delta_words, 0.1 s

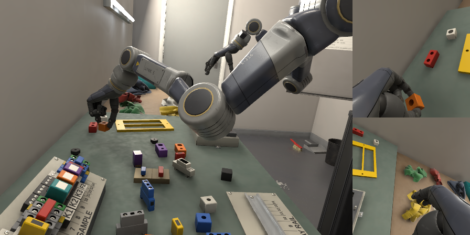R 206 104 1132, 0 100 0, -94 0 35, 96, tips 15 -12 123, 21 106 124, 4 106 125, -13 107 122, -28 104 102. L -209 255 761, -1 100 0, 92 1 -38, 10, tips 15 -29 124, 15 -66 125, 6 -43 69, -10 -40 61, -21 -40 55. Base. Camera 1179, 2 28 96, 100 -8 0

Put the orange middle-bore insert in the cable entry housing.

R right 0 tipaway 0 L right 50 up 6 away 23 cw 10 close 10t502481494i503519493m500500497r500500497l501500499 B500500500
